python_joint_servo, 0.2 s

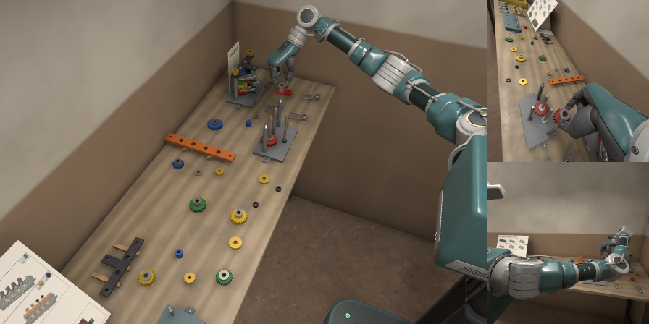R joints 68 54 -37 49 94 -92 -50, 598 -428 210, -13 15 -98, 72 69 1, 8, tips 17 30 124, 16 62 126, 6 46 62, -10 43 56, -22 42 51. Torso joints 752. Base. Camera 320 546 924, 27 -62 -74, -92 -39 0
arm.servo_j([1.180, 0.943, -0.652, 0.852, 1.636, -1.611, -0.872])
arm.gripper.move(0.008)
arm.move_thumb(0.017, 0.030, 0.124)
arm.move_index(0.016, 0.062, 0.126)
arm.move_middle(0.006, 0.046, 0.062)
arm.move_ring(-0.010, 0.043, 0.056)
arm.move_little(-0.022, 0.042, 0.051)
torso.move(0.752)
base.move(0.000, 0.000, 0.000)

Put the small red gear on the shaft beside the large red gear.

arm.servo_j([1.122, 0.947, -0.641, 0.945, 1.646, -1.569, -0.812])
arm.gripper.move(0.000)
arm.move_thumb(0.018, 0.046, 0.119)
arm.move_index(0.018, 0.047, 0.120)
arm.move_middle(0.006, 0.045, 0.063)
arm.move_little(-0.021, 0.041, 0.052)
